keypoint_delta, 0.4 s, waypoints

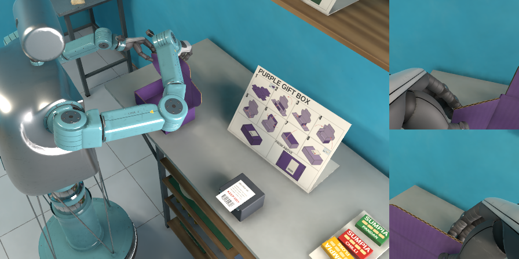R -77 1032 1309, -21 94 27, 80 1 60, 20, tips 16 30 124, 21 65 125, 4 65 125. L -191 1119 1438, 69 64 -34, -45 0 -90, 14, tips 15 -33 123, 21 -60 125, 4 -63 124. Base. Camera 2091, -1 74 67, 100 1 0

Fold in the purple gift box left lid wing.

R499516500504500500496500496t500499500i500500500m500500500 L509500493497500495501500503t500503501i500497500m500499501 B499500500
